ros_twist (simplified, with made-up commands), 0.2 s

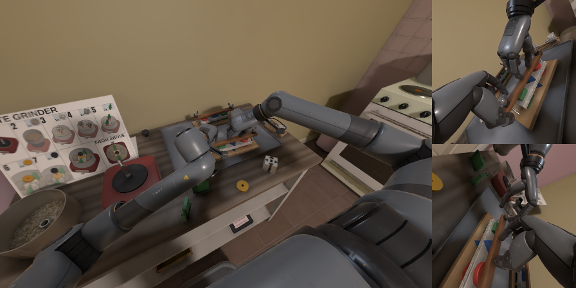R 527 -308 90, 42 -1 -91, 19 98 8, 21, tips 17 21 124, 26 72 125, 6 44 75, -13 40 67. L 515 -190 94, 28 -15 -95, -75 59 -31, 25, tips 17 -18 124, 26 -75 125, 6 -44 75, -13 -40 67. Base. Camera 123 -33 508, 65 -30 -70, -41 -91 0

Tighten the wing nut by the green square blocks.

right_twist: {linear: {x: 0.000, y: 0.000, z: 0.000}, angular: {x: 0.00, y: 0.00, z: 0.00}}
right_gripper: {position: 0.022}
right_thumb: {thumb_x: 0.000, thumb_y: 0.000, thumb_z: 0.000}
right_index: {index_x: 0.000, index_y: 0.000, index_z: 0.000}
right_middle: {middle_x: 0.000, middle_y: 0.000, middle_z: 0.000}
right_ring: {ring_x: 0.000, ring_y: 0.000, ring_z: 0.000}
left_twist: {linear: {x: -0.031, y: 0.013, z: -0.001}, angular: {x: 0.00, y: 0.00, z: 0.00}}
left_gripper: {position: 0.024}
left_thumb: {thumb_x: 0.000, thumb_y: 0.000, thumb_z: 0.000}
left_index: {index_x: 0.000, index_y: 0.000, index_z: 0.000}
left_middle: {middle_x: 0.000, middle_y: 0.000, middle_z: 0.000}
left_ring: {ring_x: 0.000, ring_y: 0.000, ring_z: 0.000}
cmd_vel: {linear: {x: 0.000, y: 0.000}, angular: {z: 0.00}}
